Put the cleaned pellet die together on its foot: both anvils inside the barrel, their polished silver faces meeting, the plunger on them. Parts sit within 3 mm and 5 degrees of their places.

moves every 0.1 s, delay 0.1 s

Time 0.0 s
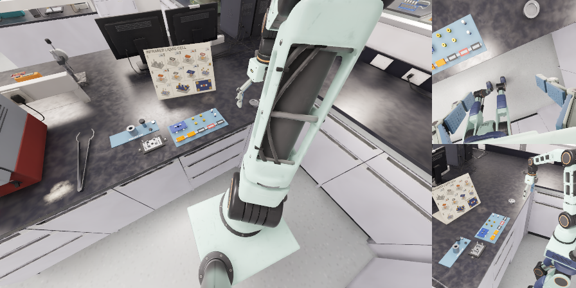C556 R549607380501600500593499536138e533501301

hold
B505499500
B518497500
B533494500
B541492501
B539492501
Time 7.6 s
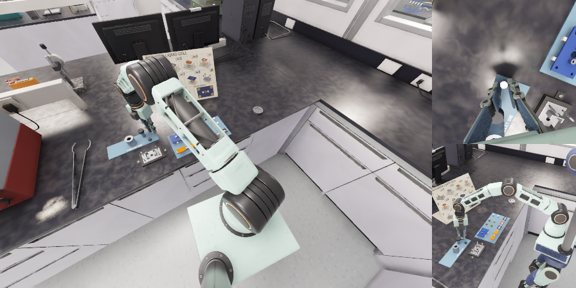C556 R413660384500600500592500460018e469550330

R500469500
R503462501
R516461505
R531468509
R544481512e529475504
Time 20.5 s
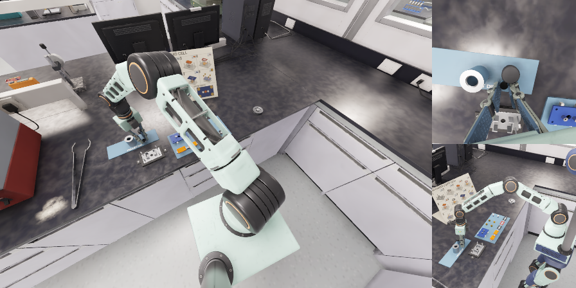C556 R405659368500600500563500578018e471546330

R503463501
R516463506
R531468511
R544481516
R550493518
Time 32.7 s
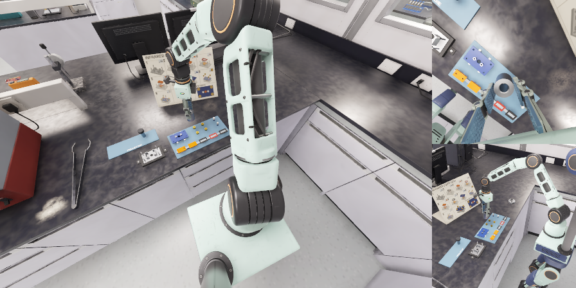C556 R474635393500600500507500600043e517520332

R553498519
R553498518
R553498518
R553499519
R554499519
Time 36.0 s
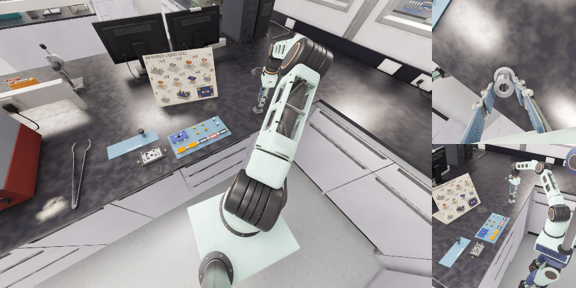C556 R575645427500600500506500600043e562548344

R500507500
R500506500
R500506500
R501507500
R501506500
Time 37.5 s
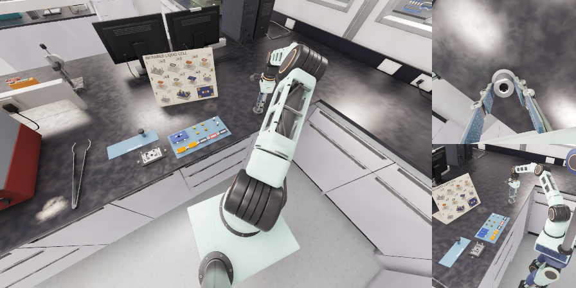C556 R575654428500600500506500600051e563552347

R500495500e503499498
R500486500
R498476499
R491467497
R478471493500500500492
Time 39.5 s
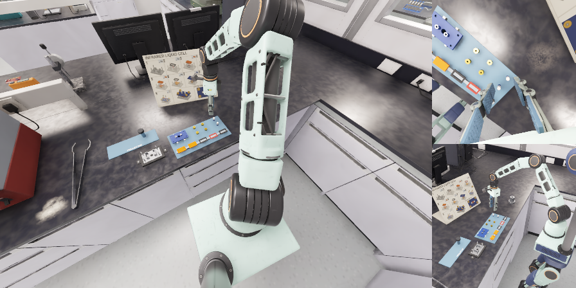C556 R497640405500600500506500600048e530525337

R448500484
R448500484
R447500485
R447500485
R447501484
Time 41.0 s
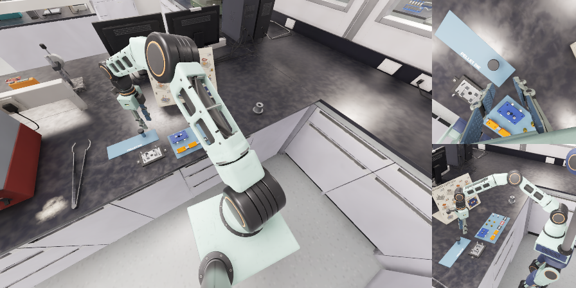C556 R411640380501600500507500600048e480541334

R482514495
R493512498
R498506500
hold
hold
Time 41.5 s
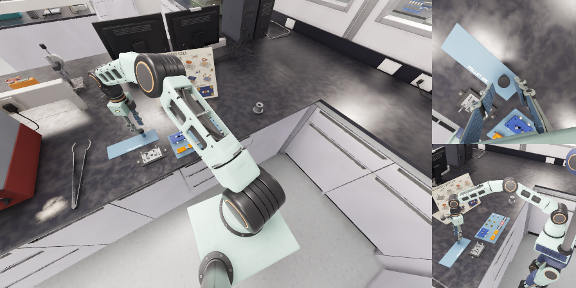C556 R402646377500600500507500600048e473549333

hold
R500505500
R499511500
R500513500
R500511500500500500479
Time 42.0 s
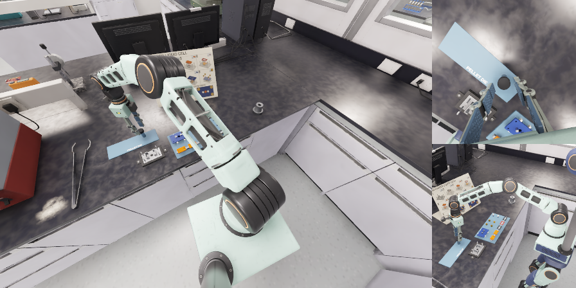C556 R402649377500600500507500600048e472550333

R500507500
hold
hold
hold
R500491500500500500490e504497502
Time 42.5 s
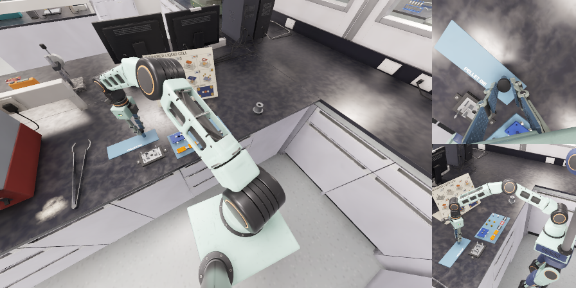C556 R402651377500600500507500600031e472551334

R502481500500500500490
R507469503500500500490
R513462504
R525461507
R537466511
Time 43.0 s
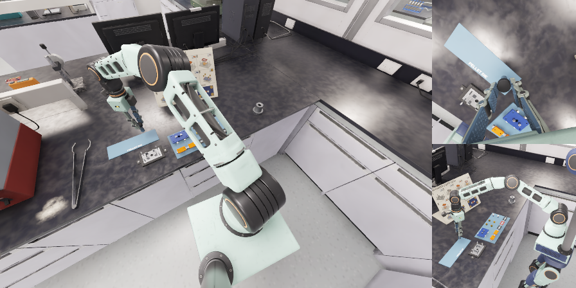C556 R406638378500600500506500600031e476545333

R546477514
R552487515
R555495515
R555498516500500500500
R555500516
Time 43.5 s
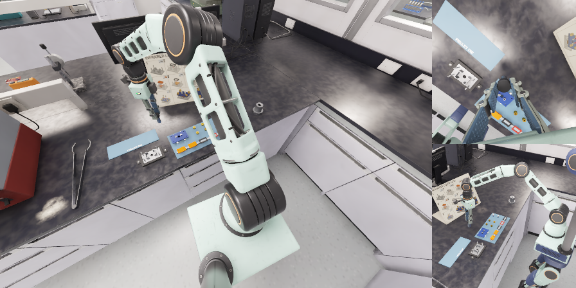C556 R429629385500600500507500600031e494530333

R554499516
R555499517
R554499516
R555500516
R554500516
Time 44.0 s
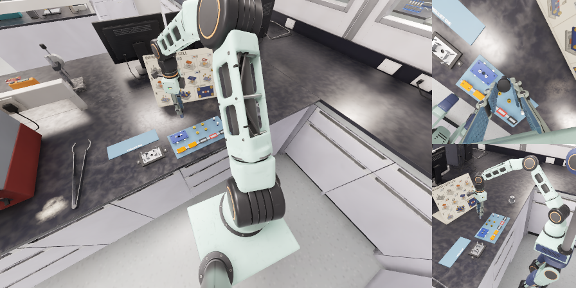C556 R462629394500600500507500600031e511522333

R554499517
R554499516e528499501
R555499516
R554500516
R554499516
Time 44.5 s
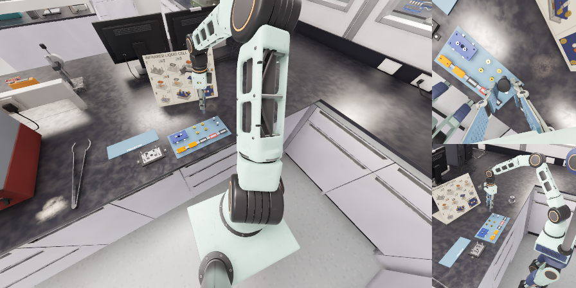C556 R492629403500600500506500600031e526520333

R554499516
R555499516
R554500516
R554500517
R554500516
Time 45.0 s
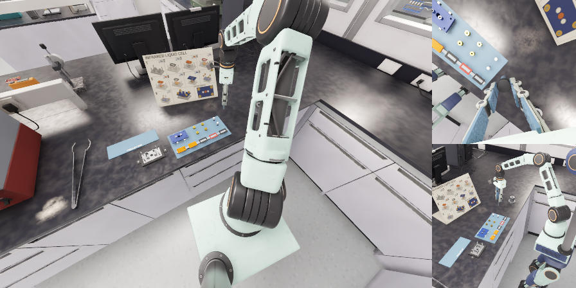C556 R521629412500600500506500600031e539522334

R555500516
R554499516
R554499516
R554499516
R554500516
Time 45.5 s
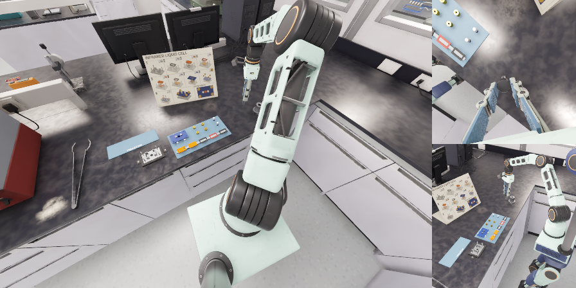C556 R551629420500600500506500600031e550529337

R552501516
R543504514
R533508510
R521511506
R509512503
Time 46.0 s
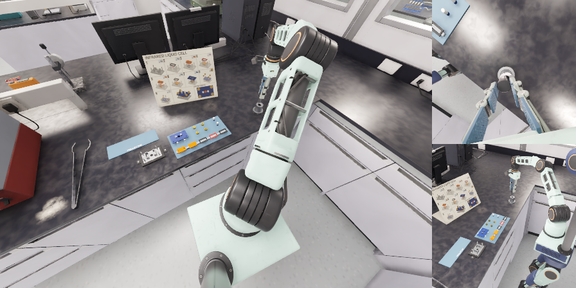C556 R574632427500600499507501600031e559542342

R502508501
hold
hold
hold
R500503500
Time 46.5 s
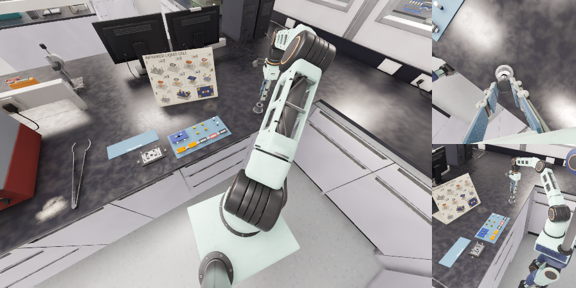C556 R575635427501600500507500600031e560544343

R501508500
R501511500500500501500
R500511500
R500511500
R500512500
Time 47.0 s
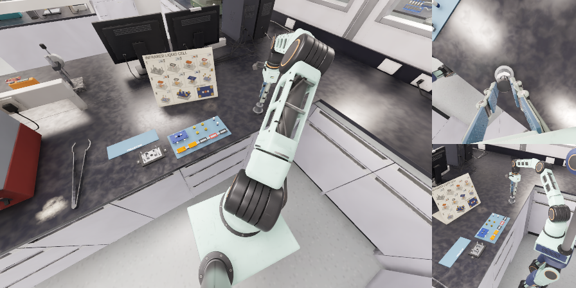C556 R575639428500600500507500600031e561546344

R500510500
R500507500
R500503500
hold
hold
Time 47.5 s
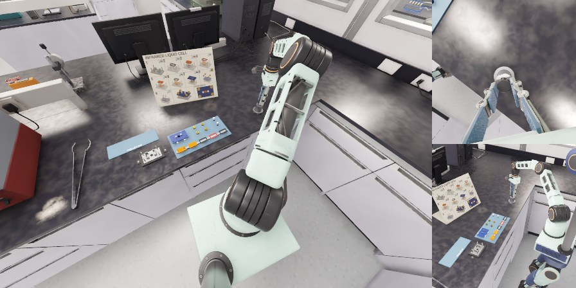C556 R575644428500600500507500600031e561548345

R500500500500500500515
hold
hold
hold
R500499500
R500493500
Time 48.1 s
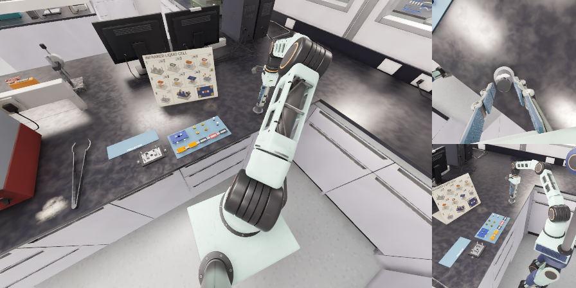C556 R575644428500600500507500600046e561548345

R500485500500500500534
R499477499
R499471497
R498466492e501481488
R496464486
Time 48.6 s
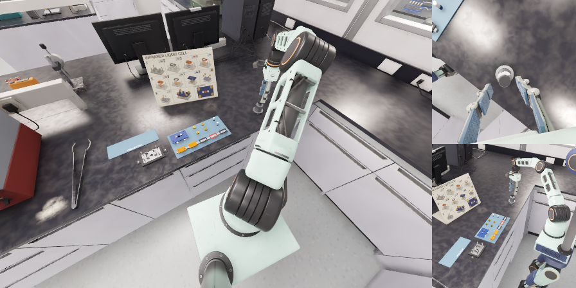C556 R575635427500600500507500600066e561544343

R495468482
R495474481
R496482483
R497487487
R498493493
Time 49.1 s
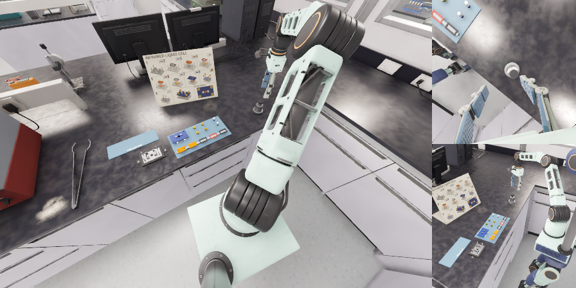C556 R573619419500600500507500600080e560530333

hold
hold
hold
hold
hold
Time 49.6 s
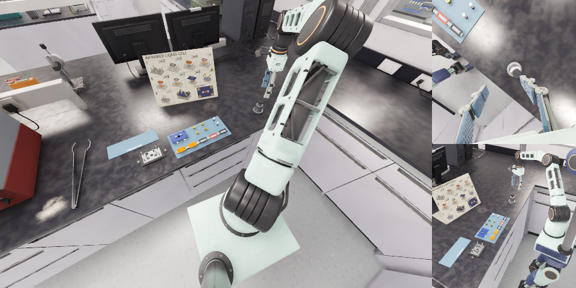C556 R572617417500600500507500600080e560528332

hold
hold
hold
hold
hold
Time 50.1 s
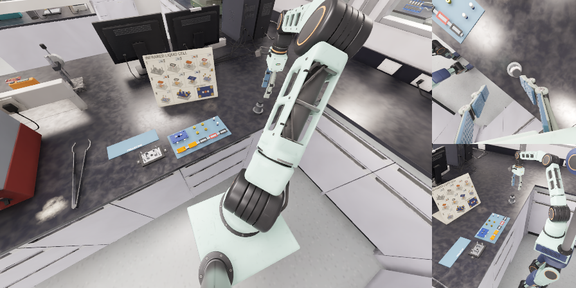C556 R572617417500600500507500600080e560529332

hold
hold
hold
hold
hold
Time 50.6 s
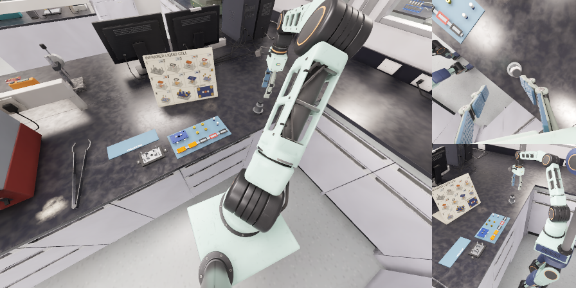C556 R572617417500600500507500600080e560529332

done
